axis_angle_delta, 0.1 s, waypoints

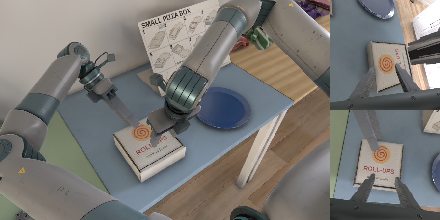R 453 83 848, 31 1 -95, 3 -100 0, 60. L 575 132 830, -53 -36 -77, -82 -2 57, 61. Base. Camera 71 332 1421, 59 -39 -71, -54 -84 1

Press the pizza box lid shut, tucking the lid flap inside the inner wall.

right position: -0.3 -2.5 2.4; rotation: 0.67 -0.33 -0.67 0.1; gripper: 6.0
left position: -0.4 2.4 2.4; rotation: 0.00 0.32 -0.95 0.8
base: 0.0 0.0 0.0
